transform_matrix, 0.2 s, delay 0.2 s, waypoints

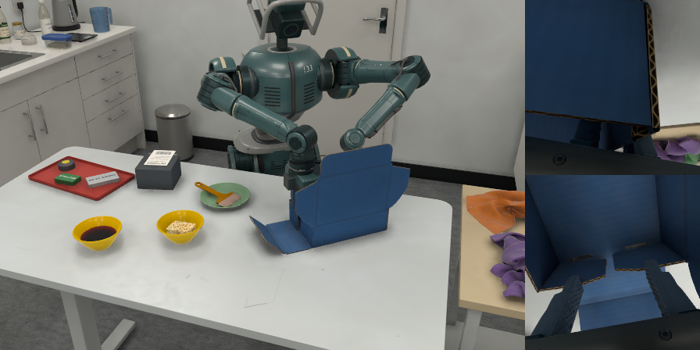R 584 -116 78, 1 0 -100, 99 10 1, 66. L 569 112 34, 61 12 -79, -10 99 7, 19. Base. Camera 1720 -516 811, -86 22 -46, 26 97 -2
right matrix: -0.104 0.995 0.012 0.584 0.995 0.104 -0.002 -0.116 -0.003 0.012 -1.000 0.078; gripper: 0.066
left matrix: -0.789 -0.103 0.606 0.569 -0.035 0.992 0.122 0.112 -0.613 0.075 -0.786 0.034; gripper: 0.019
base: 0.000 0.000 0.000

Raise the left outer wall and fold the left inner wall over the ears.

right matrix: -0.106 0.994 -0.005 0.583 0.994 0.106 -0.001 -0.116 -0.001 -0.005 -1.000 0.070
left matrix: -0.782 -0.105 0.614 0.570 -0.025 0.990 0.137 0.112 -0.623 0.092 -0.777 0.033; gripper: 0.014
base: 0.000 0.000 0.001
